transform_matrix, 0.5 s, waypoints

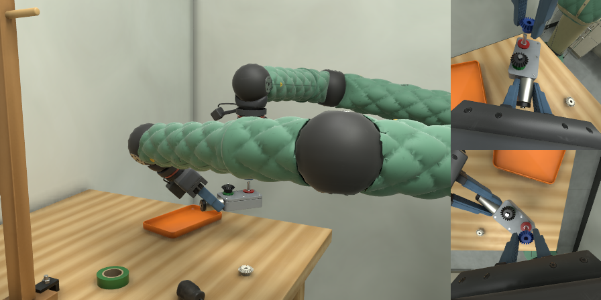R 742 103 160, 0 1 -100, 7 -100 -1, 30. L 805 175 102, -57 -42 -70, -59 80 0, 26. Camera 492 1253 478, 25 -94 -22, -96 -26 1
right matrix: 0.997 0.074 -0.004 0.742 0.074 -0.997 0.006 0.103 -0.004 -0.006 -1.000 0.160; gripper: 0.030
left matrix: -0.564 -0.594 -0.574 0.805 -0.417 0.805 -0.423 0.175 0.713 0.001 -0.701 0.102; gripper: 0.026

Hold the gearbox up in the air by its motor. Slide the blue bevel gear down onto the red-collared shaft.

right matrix: 0.998 0.065 0.003 0.745 0.065 -0.998 0.014 0.102 0.004 -0.014 -1.000 0.154; gripper: 0.000
left matrix: -0.561 -0.594 -0.577 0.805 -0.414 0.805 -0.426 0.175 0.717 0.000 -0.697 0.103; gripper: 0.000
